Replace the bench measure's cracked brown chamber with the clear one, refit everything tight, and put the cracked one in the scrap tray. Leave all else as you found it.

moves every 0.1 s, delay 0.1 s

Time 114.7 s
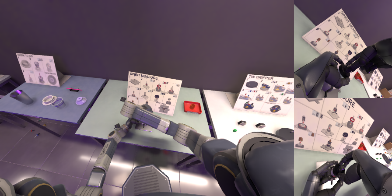C551 R497654338500600500572500569024t514526625i524564626m506565625r490543556l478541551e548623292 L496660338599500515515500401027t516482624i516425626m507455562r490457556l478458550e445636232 E491550

R501500499500476500500t501495500i500508500m500508500r500500503l500500503
R501500499500462500500t501497500m500505500r500499504l500499503e533507487
R501500498500451500500t501499500i499503499r500498507l501498506
R501500498500446500500r500499504l500499503e543506477
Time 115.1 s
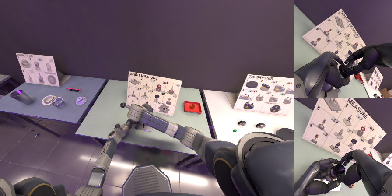C551 R497654339500600500535500594036t514521625i524572626m506572625r490542559l478541554e557625289 L497660338599500515515500401027t516482624i516425626m507455562r490457556l478458550e445636232 E491550

R500499498500445500500r500501503l500500503
R500499498500446500500r500500502l500500502e540494489
R500499499500446500500r500500502
R500500499500446501500e538474516
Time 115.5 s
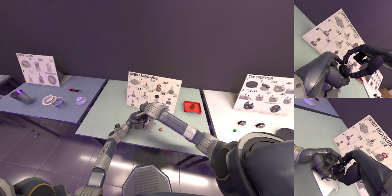C551 R497654338501600500446501584036t515521625i523572625m506572625r490541564l478540558e579623282 L496660338599500515515500401027t516482624i516425626m507455562r490457556l478458550e445636233 E491550

R501500499500447501500r500499501l501500501
R501500499500449500500r500499501
R501500500499451500500r500499501
R500499500499450501500m501500500
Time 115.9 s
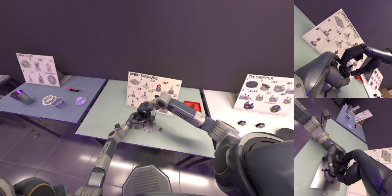C551 R497655338502600501405501530035t515521625i523572625m506572625r490540565l479540559e588612291 L496660338599500515515500401027t516482624i516425626m507455562r490457556l478458550e445636232 E491550

R499498500499448501500l500499501
R498498500499447501500
R498499499500446500500
R499499499500445500500
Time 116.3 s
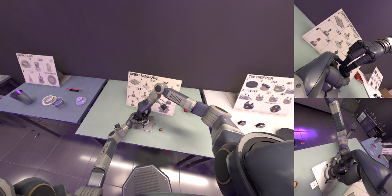C551 R497654338501600500411500454035t515521625i523572625m507572625r490540566l479539560e581603305 L496660338599500515515500401027t516482624i516425626m507455562r490457556l478458550e445636232 E491550

R500498499500445500500e452474529
R499498499500446500500
R500499499500446500500
R500500498500445500500e449480511
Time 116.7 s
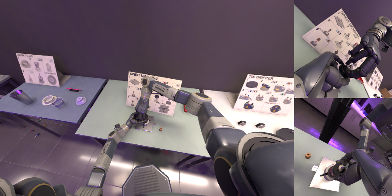C551 R497654338500600500475500403035t515521625i523572625m507572625r490540566l479539560e561593317 L496660338599500515515500401028t516482624i516425626m507455562r490457556l478458550e445636232 E491550

R500500499501445500500
R500499500501453499500
R501499499501464499500
R501500499500478500500
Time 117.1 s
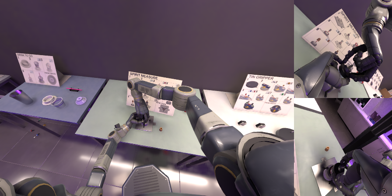C551 R497654338500600500548500412035t515521625i523572625m507572625r490540566l479539560e543586320 L497660338599500515515500401027t515482624i516425626m507455562r490457556l478458550e446636232 E491550

R501500499500491500500
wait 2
Rt500502500
Rt500506500i500496500m500496500
R501500499500499500500
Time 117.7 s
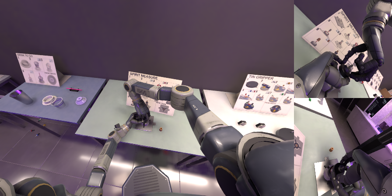C551 R497654338500600500559500419035t515522625i523572625m507572625r490540566l479539560e540585320 L496660338599500515515500401028t515482624i516425626m507455562r490457556l478458550e445636232 E491550

Rt500505500i500496500m500495500 Lt502483497i501518496
R501499499500500500500t500505500i500496500m500495500
Rt501500500i500496500m500495500
Ri500496500m500495500
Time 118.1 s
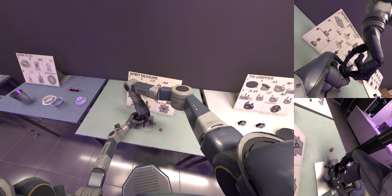C551 R498654338500600500560500420024t515527625i523567625m507566625r490540566l479539560e540585320 L497660338599500515515500401028t516483624i515425626m507455562r490457556l478458550e445636232 E491550

Rt501505499i500499500m500499500
R500500499501503500500t501513497i500497499m499497498r500501498l500501498e499497501
R500500499501512500500t501519495i499494498m499494497r500500497l501500497e502499501
R501499499500524500500t501519495i499493498m499493497r500500497l501501497
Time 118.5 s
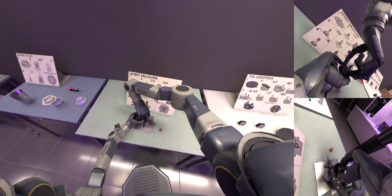C551 R497654338500600500558500419022t515528625i524565625m507565625r490540565l478539559e540584320 L496660338599500515515501401028t516483624i515425626m507455562r490457556l478458550e445636232 E491550

R501499498500538500500t502518495i499492498m500491497r500500497l501501497 Lt500482496
R501500498500549500500r500500497e532513498
R501500498500554501500r500500497l500500498
R501499499500555501500r500500497l500500498e549519490
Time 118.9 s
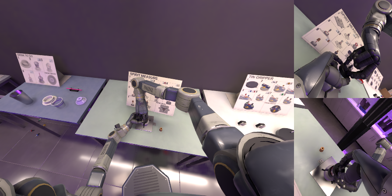C551 R498654338501600500508500400020t514530624i524565625m506564625r490540561l479540555e549588319 L497660338599500514514501401028t516483624i515425626m507455562r490457556l478458550e446636232 E491550

R501500499500554501500
R500500498500554501500t503517495r500501497l500501498e550522477
R500500498500555500500
R500500498500555500500
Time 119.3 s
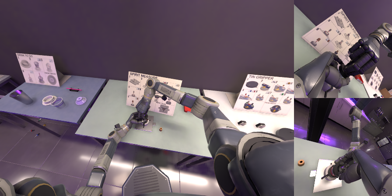C551 R497654338500600500432501427020t514530624i524565625m507564625r490540558l479540553e571597312 L496660338599500515515500401028t516483624i515425626m507455562r490457556l478458550e445636232 E491550

R500500499500554500500t504518495r500501499l500501498e535520467
R500500499500552500500
R500500498500550500500
R499500498500548501500i498492497r499502499
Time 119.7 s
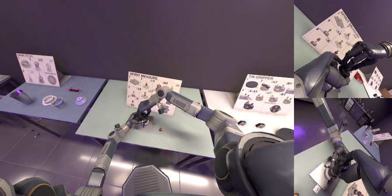C551 R497655338501600500400501500020t515530625i524565625m507564625r490542556l478542551e587606299 L496660338599500515515501401028t516483624i515425626m507455562r490457556l478458550e445636232 E491550

R499500498500548500500 Lt500483497
R499500499500549500500
R499500499501551500500
R499499500501553499500
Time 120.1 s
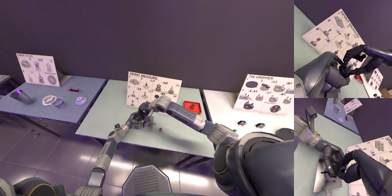C551 R497655338500600499426500567020t515530625i524565625m506564625r490543555l478542550e586617287 L496660338599500515515501401028t516483624i515425626m507455562r490457556l478458550e445636232 E491550

R499500500500555499500e457519498
R500500500500555499500
R500500500500555499500e455500520
R500500500500556499500
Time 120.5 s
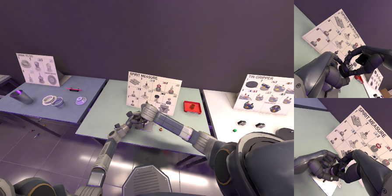C551 R497654339499600499498501600020t515529625i524565625m506564625r490543555l478542550e568626284 L496660338599500515515500401028t516482624i515425626m507455562r490457556l478458550e445636233 E491550

R500500500500551499500
R500500499500539499500
R501500499500525499500
R501499499500512499500
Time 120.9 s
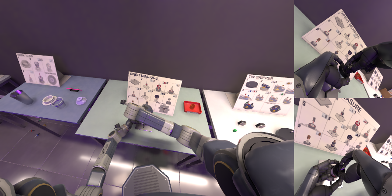C551 R498655338499600500568501573020t514529625i524564625m506564625r490543555l478542550e549623291 L497660338599500515515500401027t516482624i515425626m507455562r490457556l478458550e445636233 E491550

hold
hold
Rt504515496i499494499m500493498
Rt501506499i500498500m500497499
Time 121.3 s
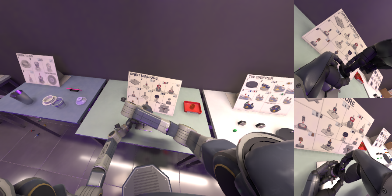C551 R497654338499600501573500569021t514529625i524565625m507564626r490543555l478542550e548623292 L496660338599500515515500401027t516482624i515425626m507455562r490457556l478458550e445636233 E491550

Rt500499500i500501500m500501500
R501500499499498499500t500498500i500502500m500502500e502497504
R500500499499488499500t500498500i500503500m500503500
R500500499500476499500t500497500i500504500m500504500
R501500498500462499500t501494499i500505500m500506500r500499502l500499501
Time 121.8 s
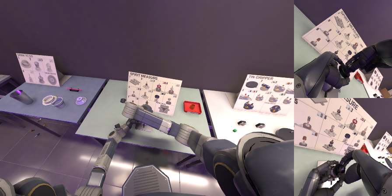C551 R497655339500600500563500577026t513526625i524567625m507567626r490543555l478542550e550623292 L497660338599500514514500401028t516482624i515425626m507455562r490457556l478458550e445636232 E491550

R501500498500451500500t501495499i500503500m500504500r500498506l501498505e542508481
R501500498500446500500t501498500i500502500r500498504l500498504
R501499498500445500500t501500500r500499506l501499506e543500481 Lt499483497
R500499499500445500500r500499505
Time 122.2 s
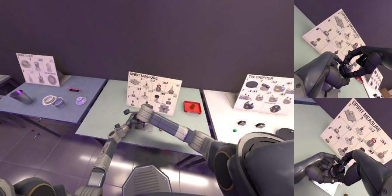C551 R497655338500600500494500600035t514521624i524571625m507572626r490541560l478540555e566626284 L496660338599500515515501401028t515482624i515425626m507455562r490457556l478458550e445636232 E491550

R500500499500446500500r500499505l501500504e541482504
R500500499500447501500r500500502
R501500499499448501500r500500501
R501500499499450500500
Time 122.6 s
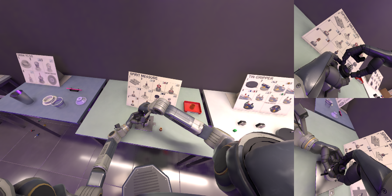C551 R497655338501600500423500564035t515522624i524571625m507572626r490540566l479539559e584619285 L496660338599500515515500401028t515483624i515425626m507455562r490457556l478458550e445636233 E491550

R501500500499452500500
R500499500499451500500m500501500
R499499499499449501500
R498499499499447501500
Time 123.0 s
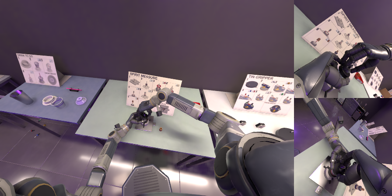C551 R498655338501600500400501494035t515522624i524572625m506571625r490540566l479539559e588606298 L496660338599500515515500401028t515483624i515425625m507455562r490457556l478458550e445636232 E491550

R499499499500446500500
R499499499500445500500e456476533
R499499499500445500500
R499499500500446500500
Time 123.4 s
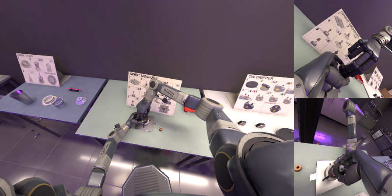C551 R498655338500600500445500417035t515522624i524572625m506572625r490540566l479539559e567595315 L496660338599500515515500401028t515483624i515425625m507455562r490457556l478458550e445636232 E491550

R499499499500446500500e446478517
R500499499501445500500
R501499499501445500500
R501499499500451499500e464486502
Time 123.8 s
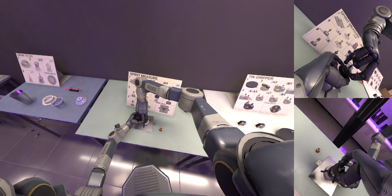C551 R497654338499600500514500401035t515522624i524572625m506572625r490540566l479539559e551588319 L497660338599500515515500401028t515483624i515425625m507455562r490457556l478458550e445636232 E491550

R501499499501462499500
R501500500501477499500
R501500499500490499500
R501500499
